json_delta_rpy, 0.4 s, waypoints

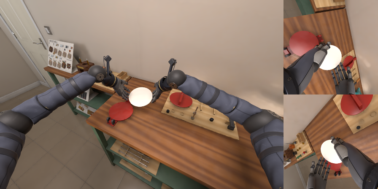R 611 -9 206, 36 89 -29, 38 -43 -82, 30, tips 55 104 74, 27 143 97, 5 154 102, -18 145 97, -40 123 85. L 616 32 205, 11 -95 -29, -49 -31 82, 29, tips 56 -104 74, 27 -143 97, 4 -153 100, -18 -146 96, -40 -123 85. Base. Head 0 40. Camera 135 0 562, 76 0 -65, 0 -100 0

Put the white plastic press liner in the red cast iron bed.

{"right": {"position": {"x": 0.2, "y": 1.2, "z": -0.3}, "rotation": {"roll": 0.5, "pitch": -0.1, "yaw": 0.2}, "grip": 0.27, "thumb": {"thumb_x": 0.1, "thumb_y": 0.0, "thumb_z": 0.0}, "index": {"index_x": 0.0, "index_y": 0.0, "index_z": 0.1}, "middle": {"middle_x": -0.9, "middle_y": -3.8, "middle_z": 3.7}, "ring": {"ring_x": 0.1, "ring_y": 0.0, "ring_z": 0.3}, "little": {"little_x": 0.0, "little_y": -0.3, "little_z": -0.5}}, "left": {"position": {"x": 0.2, "y": -1.7, "z": 0.2}, "rotation": {"roll": -0.6, "pitch": 0.0, "yaw": -0.2}, "grip": 0.29, "thumb": {"thumb_x": -0.6, "thumb_y": 0.1, "thumb_z": 0.7}, "middle": {"middle_x": -0.6, "middle_y": 3.4, "middle_z": 3.5}, "ring": {"ring_x": 0.5, "ring_y": 2.5, "ring_z": 2.9}, "little": {"little_x": -0.3, "little_y": 0.1, "little_z": -0.4}}, "base": {"forward": 0.0, "left": 0.0, "turn_left": 2.1}, "head": {"pan": -0.1, "tilt": 0.1}}
